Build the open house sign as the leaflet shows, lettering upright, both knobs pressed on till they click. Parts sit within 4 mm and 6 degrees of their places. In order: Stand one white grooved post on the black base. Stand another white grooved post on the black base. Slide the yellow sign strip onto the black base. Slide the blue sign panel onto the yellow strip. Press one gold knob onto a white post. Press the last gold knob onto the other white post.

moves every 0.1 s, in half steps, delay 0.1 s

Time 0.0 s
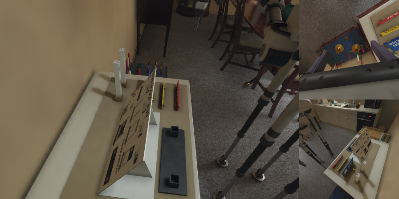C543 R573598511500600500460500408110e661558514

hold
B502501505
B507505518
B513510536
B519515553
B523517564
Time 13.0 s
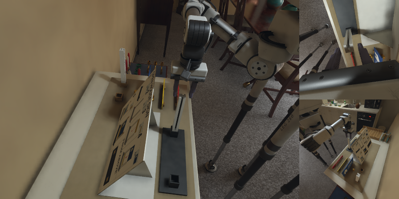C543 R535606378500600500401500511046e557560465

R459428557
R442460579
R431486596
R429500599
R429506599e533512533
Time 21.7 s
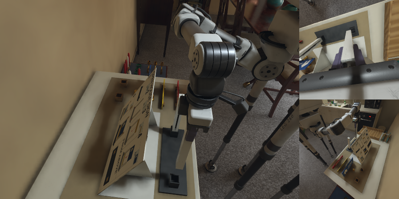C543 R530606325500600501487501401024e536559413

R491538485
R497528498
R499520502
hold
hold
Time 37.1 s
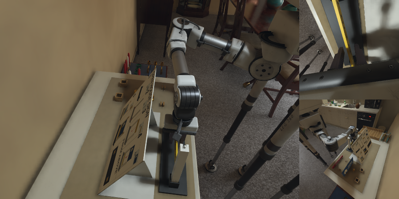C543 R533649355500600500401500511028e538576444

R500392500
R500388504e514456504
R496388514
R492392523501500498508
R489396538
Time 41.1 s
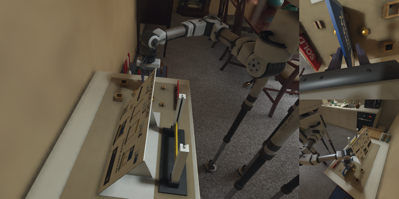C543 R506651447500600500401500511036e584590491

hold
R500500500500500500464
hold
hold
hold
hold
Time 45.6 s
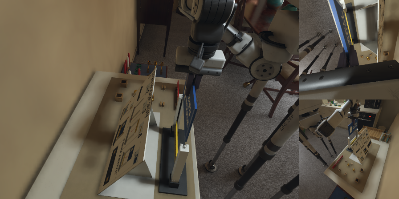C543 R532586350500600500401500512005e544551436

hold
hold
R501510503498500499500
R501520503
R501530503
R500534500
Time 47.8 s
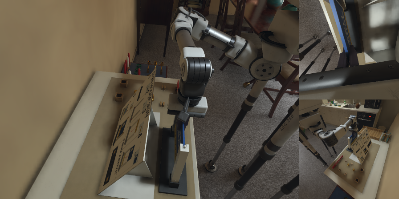C543 R532625350500600500401500512005e539567440

hold
hold
hold
hold
R498486499
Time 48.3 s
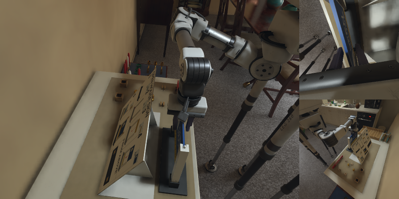C543 R532625350501600499401501512033e539567440

R498466499
R499438502
R501414506
R501410524502506501514
R501428558502520501500
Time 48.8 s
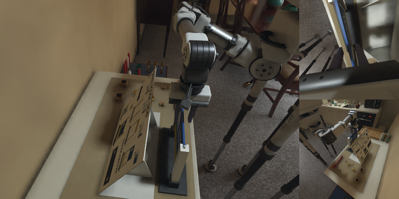C543 R532611351500600499401501512033e540563440

R501456591501530498500
R500478610501536498500
R498490618501538498500
R495494618500540500500
R490494618500540500500e572514587
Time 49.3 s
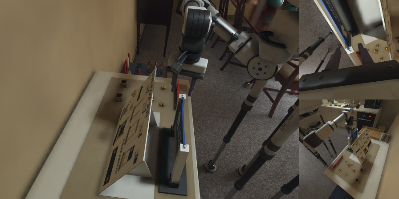C543 R532602378500600499409501542047e557558464

R484494616503540499500
R478492615503540499500
R474492614501540498500
R468492612501540498500
R460494610502540501500
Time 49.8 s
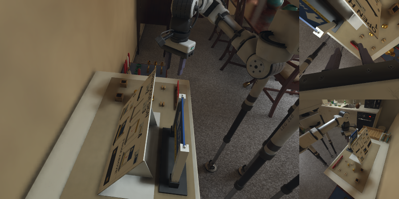C543 R527601407501600499429501570047e574562480

R453502605502538501500
R449518601502538501500
R452544588501534498500
R460570572500528500500
R472592554502520501500
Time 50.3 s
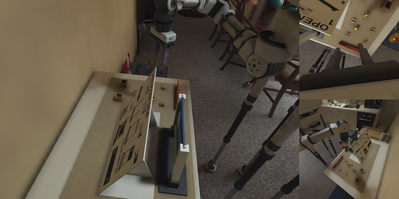C543 R516608430501600500453501588047e583566487

R481602537502514501500
R488606523502508501500
R492608516500504500500
R496608509500502500500
R500608504e499560509
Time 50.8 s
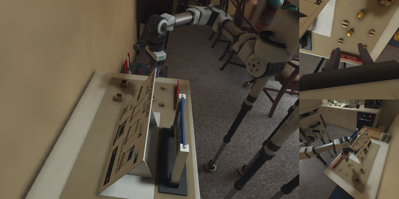C543 R513635437501600500460500592047e584579490

R500602500
R500592500
R500574500
R500554500
R500536500
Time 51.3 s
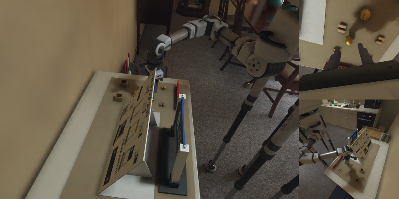C543 R513656437501600500460500592047e583590491

R500524500
R500516500
hold
hold
hold
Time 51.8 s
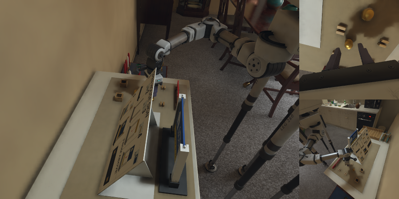C543 R513659437501600500460500592047e583592491

R500514500
R501530498499502502500
R501546498
R502548501
R500542500
R500530500
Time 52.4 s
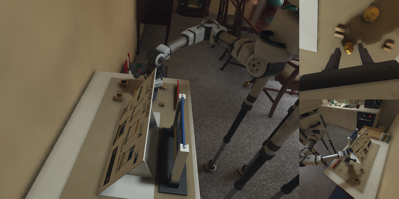C543 R513667436500600500461500592047e583595491

R500516500
R500506500
hold
R500500500502500501460
R500500500502500501460
R500500500500500500460
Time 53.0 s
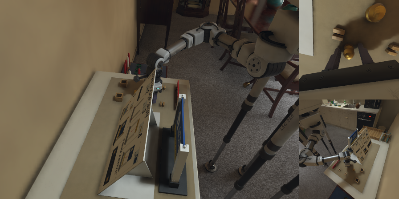C543 R513671437500600500461500592047e583597491

R500500500500500500460
R500498500500500500472
hold
hold
hold
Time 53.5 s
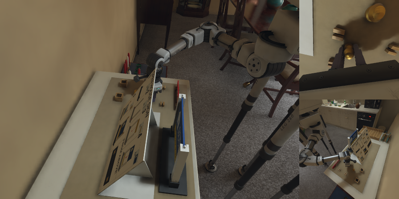C543 R513671436500600500461500592025e583597491

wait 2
R500478500
R501452498
R504422498
R508406495
R514396490e509452501
R524394482e511456502
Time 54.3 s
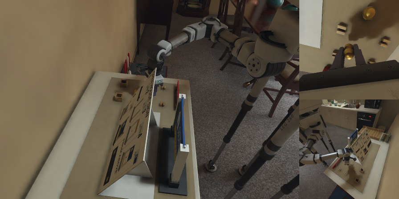C543 R514655436500600500461499592025e584587491

R537400469e512452500
R548406459e512450500
R556422443
R555426430
R548432419
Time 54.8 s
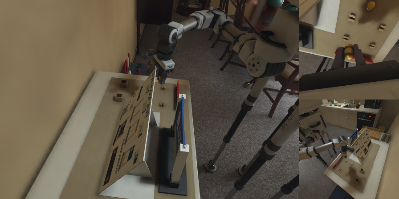C543 R524631426499600500461499592025e586576490

R538434412
R528434409
R523434405
R517436404
R514436402
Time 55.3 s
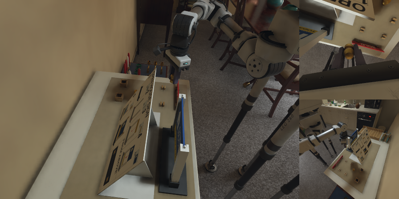C543 R532614404499600501461499592025e574563480

R513436403
R512440408e440468435
R512460419e437498443
R507486433e447508454
R504512460
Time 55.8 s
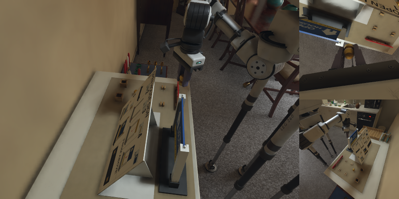C543 R535601381500600500461499592025e559557465

R502524482
R500526496
R500520500
hold
hold
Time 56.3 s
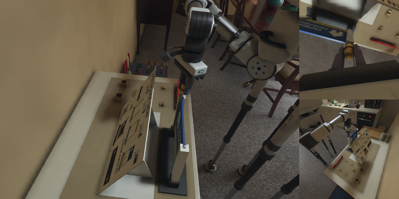C543 R536606377500600500461500592025e557558464

hold
R499508502500498500500
R500516500
R500520500501498498500
R500518500
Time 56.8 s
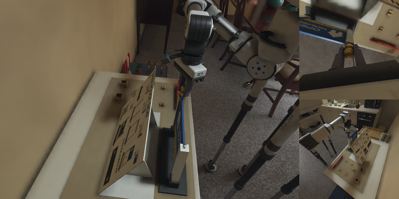C543 R536609377500600500460500592025e557559464

R500518500
R500516500
R500516500
R499522502
R499528502
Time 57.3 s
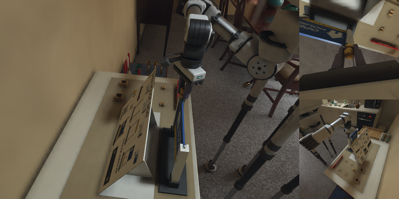C543 R536611377500600500460500592025e556560464

R499534502
hold
R499534502
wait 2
R499516502
R499504502501500498517
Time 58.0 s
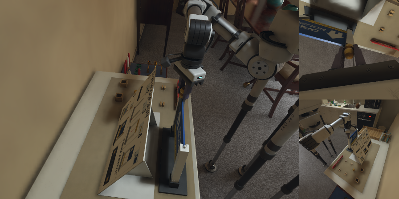C543 R536611377499600500460500592025e557560464

R499500502
hold
hold
hold
hold
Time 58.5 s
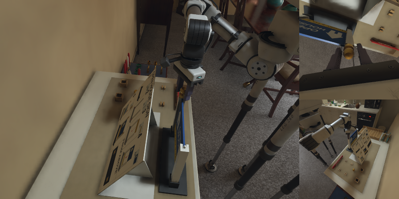C543 R536611378500600501460500592042e557560464

R500496500
R500478500
R500454500500500500504
R496428507
R487418516
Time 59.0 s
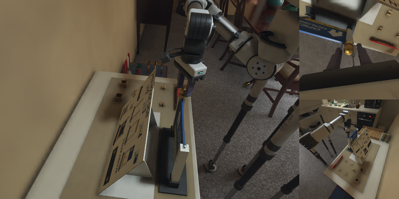C543 R535603378500600501460500592042e558556464

R468438546
R450470573
R437496593
R435504596e524540544
R435508596500500500500e522542540
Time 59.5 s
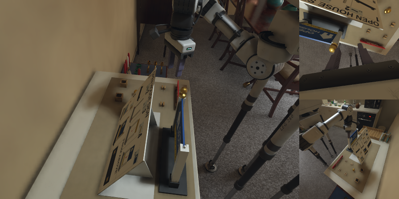C543 R524594395500600500460500592046e564559472

R436510595e526526533
R436512595e538496527
R436512595e534492522
R436518595
R437530593
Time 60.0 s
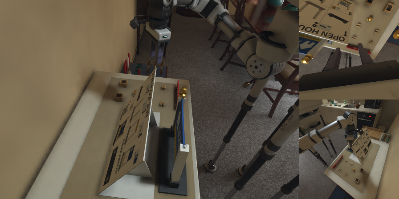C543 R508597419501600500460500592046e571562478

R441546588
R446556579
R453570569
R461582560
R470592547
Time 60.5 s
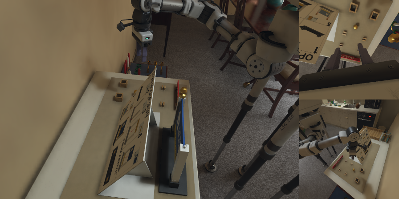C543 R495613439501600500460500592046e571572482

R477598535
R484602521
R490606515
R496606507
R499604502
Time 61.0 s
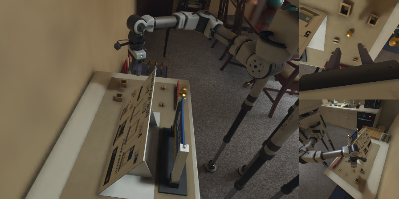C543 R492639444501600500460500592046e571585484

R500594500
R500580500
R500560500
R500542500
R500528500
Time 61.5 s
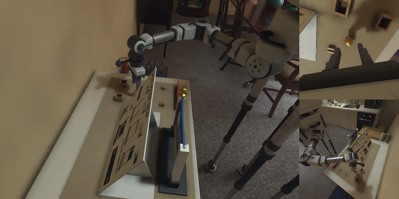C543 R492657444501600500460500592046e571594485

R500520500
R500510500
hold
hold
R500514500
R500530500e504524500
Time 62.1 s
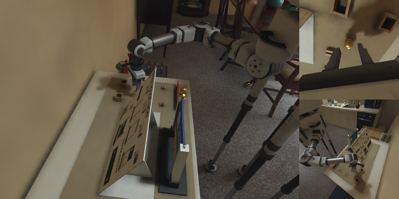C543 R492660444501600501460500592046e571595485

R500544500497500501500e503534499
R500548500
R500544500
R498530499
R501516498
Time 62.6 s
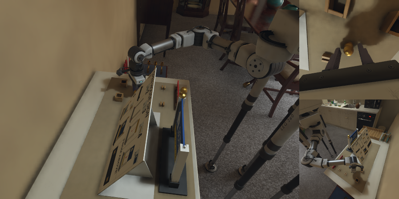C543 R492670444500600499460501592046e572602484

hold
hold
R500500500500500500460
R500500500500500500460
R500500500500500500460
R500500500500500500461
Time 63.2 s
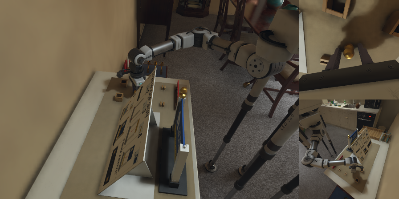C543 R492671444500600499460501592032e572602484

hold
hold
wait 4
R500476500
R500450500
R499420497
